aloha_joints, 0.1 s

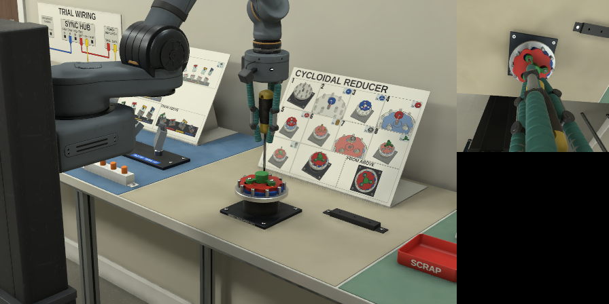R joints 32 -30 28 121 -10 37 -64, 508 -97 183, 0 0 -100, 79 -61 0, 26. Torso joints 892. Base. Camera -650 -1079 655, 69 65 -32, 69 -72 1
[0.561, -0.522, 0.480, 2.108, -0.171, 0.641, -1.115, 0.20, 0.892, 0.000, 0.000, 0.000]

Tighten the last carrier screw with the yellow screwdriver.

[0.524, -0.472, 0.478, 2.131, -0.163, 0.613, -0.813, 0.00, 0.891, 0.000, 0.000, 0.000]
